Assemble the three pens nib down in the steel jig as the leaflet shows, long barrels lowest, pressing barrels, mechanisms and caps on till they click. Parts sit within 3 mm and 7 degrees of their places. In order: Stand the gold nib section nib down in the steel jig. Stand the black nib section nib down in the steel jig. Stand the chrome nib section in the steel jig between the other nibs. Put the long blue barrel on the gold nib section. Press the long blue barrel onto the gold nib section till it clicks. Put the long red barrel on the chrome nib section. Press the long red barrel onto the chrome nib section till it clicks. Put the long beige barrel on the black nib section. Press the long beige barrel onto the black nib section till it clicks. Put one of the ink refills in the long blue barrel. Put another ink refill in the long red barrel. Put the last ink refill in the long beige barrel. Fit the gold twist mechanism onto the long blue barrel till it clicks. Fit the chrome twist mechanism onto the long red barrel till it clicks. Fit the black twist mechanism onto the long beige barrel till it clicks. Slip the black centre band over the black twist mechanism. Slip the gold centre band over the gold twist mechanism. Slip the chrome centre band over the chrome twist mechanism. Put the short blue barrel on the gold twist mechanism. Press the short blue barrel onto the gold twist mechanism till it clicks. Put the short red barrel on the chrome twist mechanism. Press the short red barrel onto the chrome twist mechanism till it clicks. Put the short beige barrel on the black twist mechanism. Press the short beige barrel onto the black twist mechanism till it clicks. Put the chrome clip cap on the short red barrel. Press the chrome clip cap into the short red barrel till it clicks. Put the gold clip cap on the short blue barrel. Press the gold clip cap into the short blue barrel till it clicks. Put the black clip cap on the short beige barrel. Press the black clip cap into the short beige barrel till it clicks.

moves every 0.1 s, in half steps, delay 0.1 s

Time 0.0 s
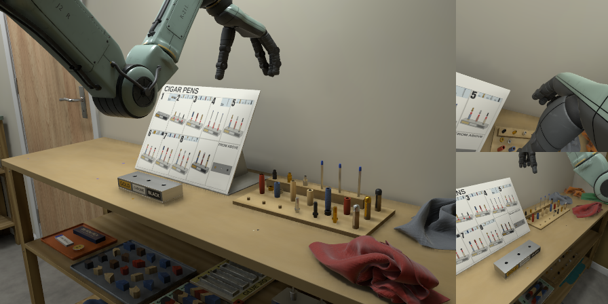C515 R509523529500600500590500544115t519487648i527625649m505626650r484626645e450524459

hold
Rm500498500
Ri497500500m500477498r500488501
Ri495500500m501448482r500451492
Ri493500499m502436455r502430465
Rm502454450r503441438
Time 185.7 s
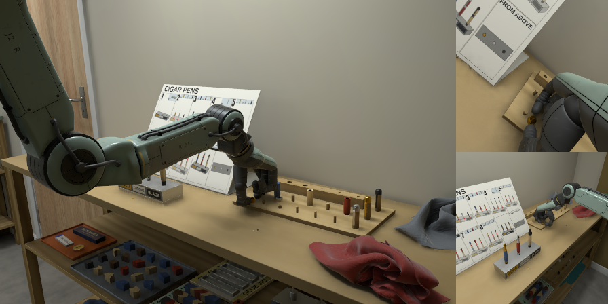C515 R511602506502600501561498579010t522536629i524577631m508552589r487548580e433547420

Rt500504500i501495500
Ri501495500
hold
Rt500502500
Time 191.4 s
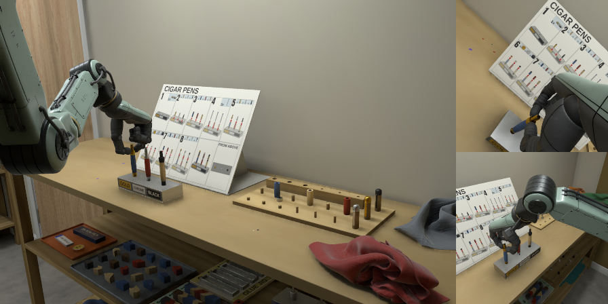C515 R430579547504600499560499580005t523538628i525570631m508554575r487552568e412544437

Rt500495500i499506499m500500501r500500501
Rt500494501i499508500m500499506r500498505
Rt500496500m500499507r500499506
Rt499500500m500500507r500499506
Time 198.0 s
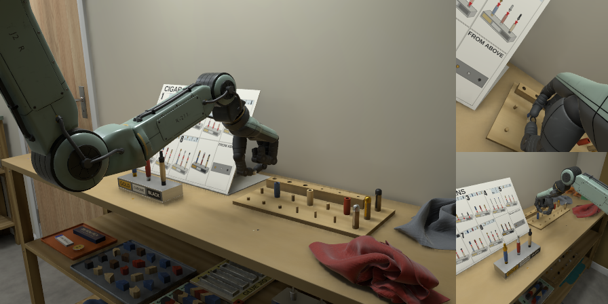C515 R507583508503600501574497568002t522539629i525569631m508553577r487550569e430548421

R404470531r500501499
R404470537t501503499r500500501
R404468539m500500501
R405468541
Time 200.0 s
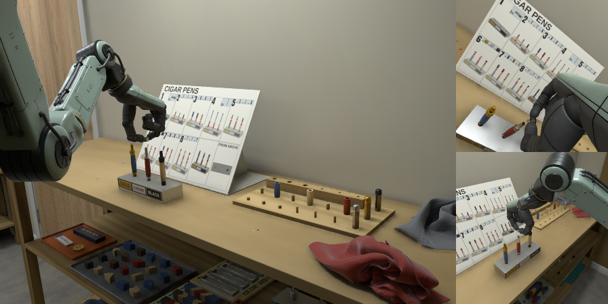C515 R442568535501600501574498568003t522539629i524569631m508554577r487551569e415546432

R500516506496500501500
R499514504
R499512501
R500512500
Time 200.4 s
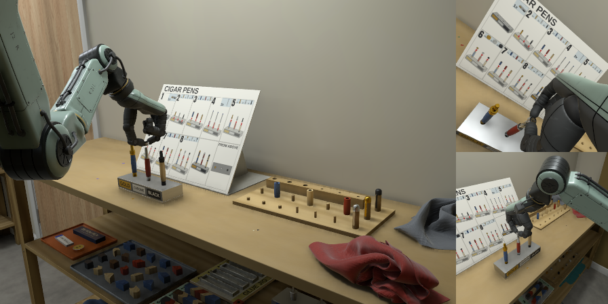C515 R442571536500600499574501568003t522539629i524569631m508554577r487551569e415546433

R500516500
R500520500
R500524500
R500524500
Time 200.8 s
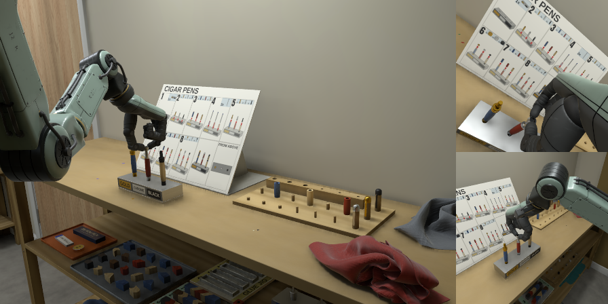C515 R442575536500600499574501568003t522539629i524569631m508554577r487551569e415546432

R499518499
R500512500
hold
hold
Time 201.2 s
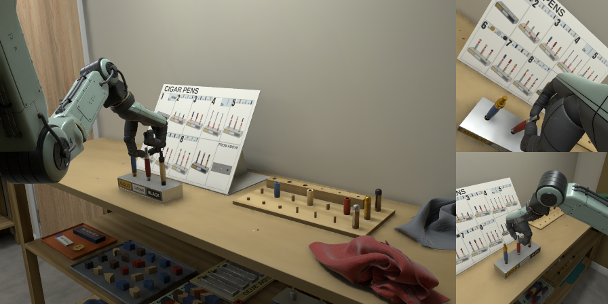C515 R442579536500600499574501568003t522539629i524569631m508554577r487551569e415547431

hold
Ri500497499
Rt500501500i500499500
Rt500499500i500501500
hold
Rt500499500i500501500
Rt500499500i500501500
Rt500496500i499503500
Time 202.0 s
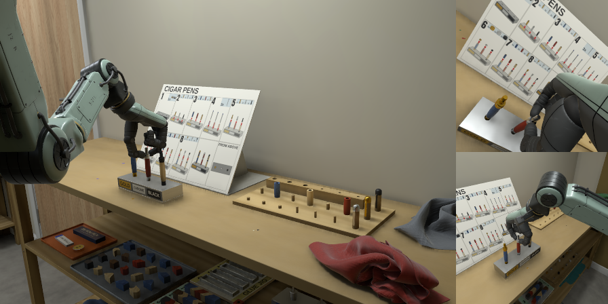C515 R442579536500600499574501568005t522537629i524570631m508554577r487551569e415547431

Rt500494500i499508499m500499504r500499503
Rt500497500i499507500m500500507r500499506
Rt500501500m500499508r500498508
R500498500i500501500m500500507r500499506
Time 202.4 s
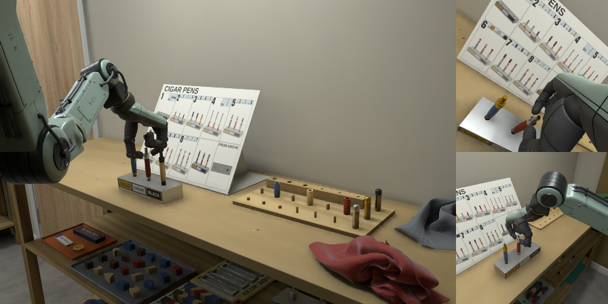C515 R442579536500600499574501568013t522533629i523578631m508553584r487549575e415547431

R500490500m500500505r500499505
R500478500m500500503
R500466500m500500502
R500458500
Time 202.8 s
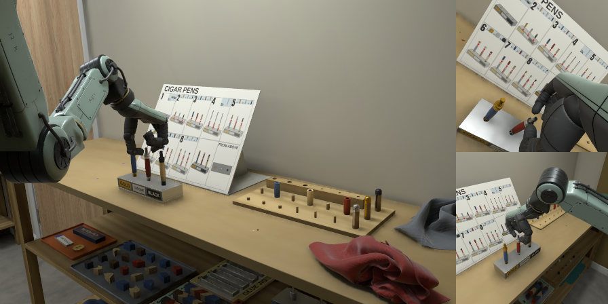C515 R442574536500600499574500568011t522535629i523578630m508552589r487548579e415546432

R500466500
R500478500
R500488500
hold
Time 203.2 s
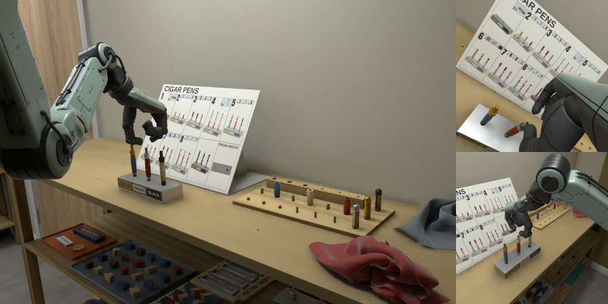C515 R442569536500600499574500568011t522535629i523578630m508552589r487548579e415546434

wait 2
Rt500499501i499501502
Rt501492510i498511512
Rt500475519i496528519
Rt499463518i497537515
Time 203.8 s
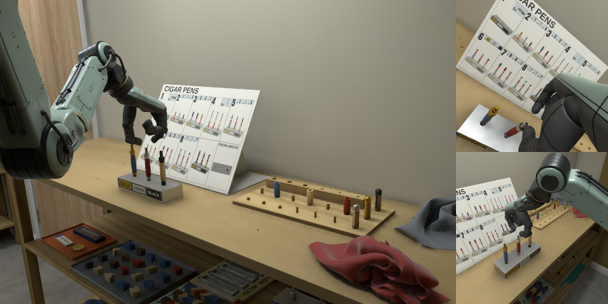C515 R442569536500600499574501568028t523525640i521592644m508553589r487548579e415546434

Rt498464508i499532505
Rt498477499i501515499
Rt498489498i500507499
Ri500503499
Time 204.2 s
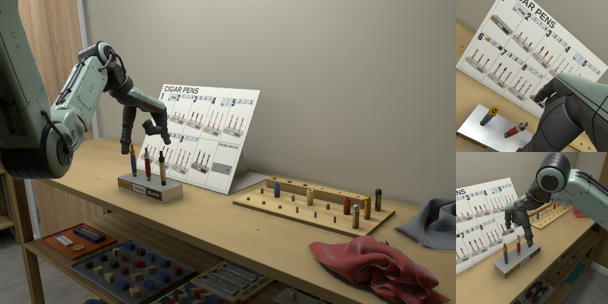C515 R442569536500600499574501568080t520489648i520623649m508553589r487548579e415546434

hold
Rt500505501i500499500
R509500492t500509501i500498500
R523504480500498500500t500511501i500496500
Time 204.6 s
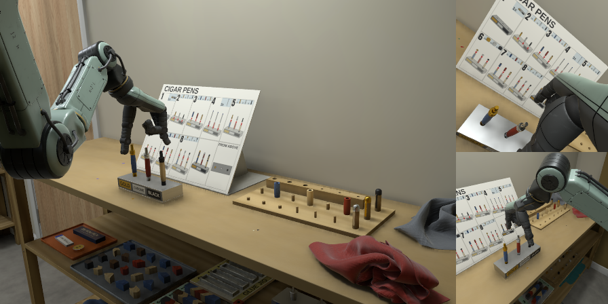C515 R443569535500600499574500568074t520492649i520619650m508553589r487548579e415546433

R544508468500496500500t500511500i500495499
R562510455501496499500t500510500i500494499
R576510452501496499500t500510500
R584512451501494499500t500510500i500494499
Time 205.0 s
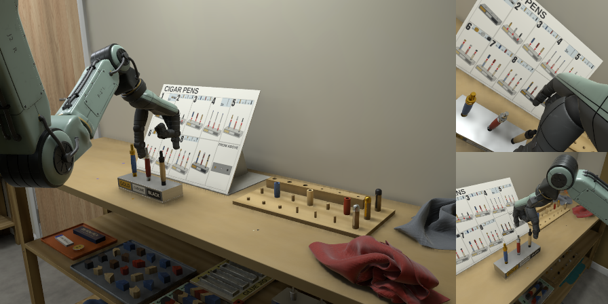C515 R456571526501600499571500570056t520505649i520610650m508553589r487548579e418548426

R588512458501494499500t500511500i500493500
R591512463501496499500t500510500i500491500
R593514469501496499500t500510500i500490500
R593514472503494497500t500509500i500489500
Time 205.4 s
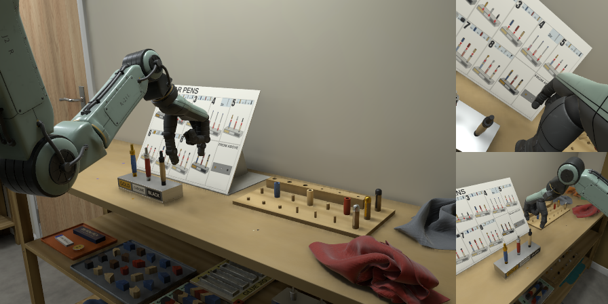C515 R478574517501600501568499574036t520520649i520598650m508553589r487548579e422549421

R596512478503494497500t500509500i500489500
R596512483503496497500t500509500i500489500
R598512490503496497500t500509500i500489500
R598512493501496499500t500508500i501489500
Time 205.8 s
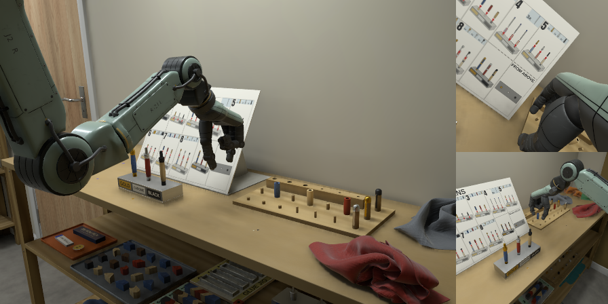C515 R497577514502600503565497576020t519529649i520585650m508553589r487548579e429547423

R598510493501494499500t500502499i500496499m500500499
R596512492503494497500t500499500i500499500m499500500
R592512493503496497500t500501500i500498500
R583512493503496497500t500502500i500497500
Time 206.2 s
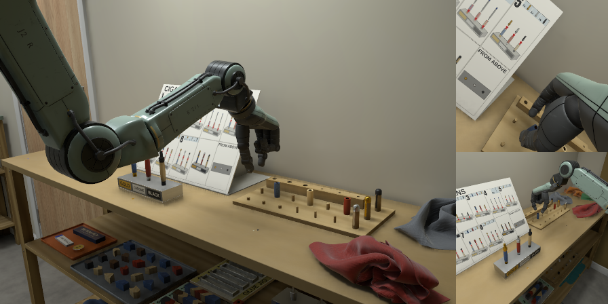C515 R519580513502600504562495579015t519532649i520580650m507553589r487548579e441543427

R559516494t500501500i500499500
R534520497t500501500i500499500m501500500
R513512501500500497500t500504499i500496499m501500499r500500499
Rt500501500i500499500m500500501r500500501
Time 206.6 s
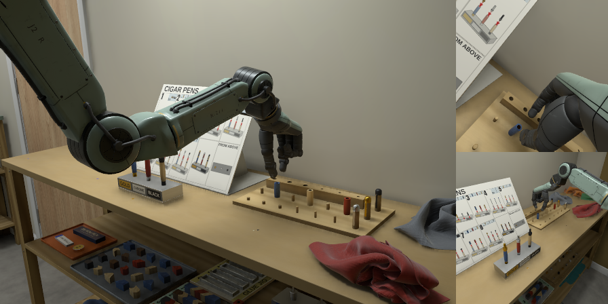C515 R528583512503600505560494580011t520534648i521578650m508552589r487548579e446541429

Rm500500501
Rr500500501
R500502500
R499512501
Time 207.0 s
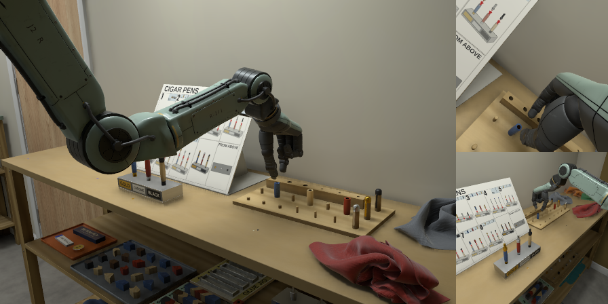C515 R528583512504600505560494579011t519534649i521578650m508552590r487548580e446541429

R494524503
R494532503
R497534503
R499532501
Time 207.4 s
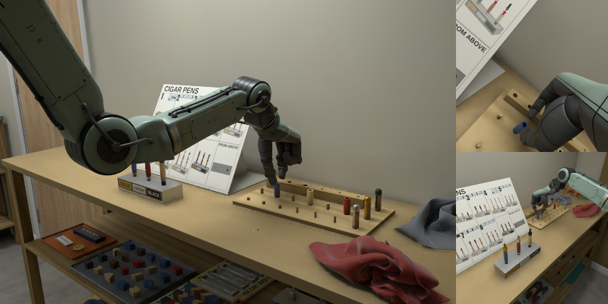C515 R527590512504600504560494580011t519534649i521578650m508552590r487548580e445542428

R499528501
R500518500
hold
hold
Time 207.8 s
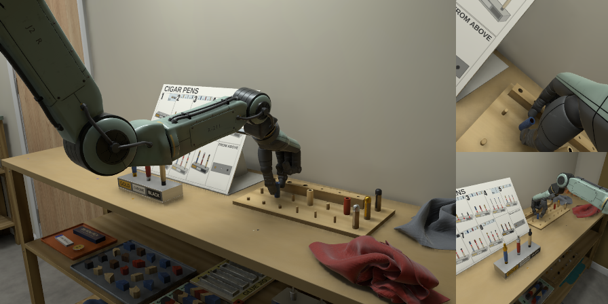C515 R527594513504600505560494579011t519534649i521578650m508552590r487548580e445542428

Rt500501500i500499500
Rt500504500i500496500
R499500501t500505500i500495500
Ri500495500
Rt500504500i501495500
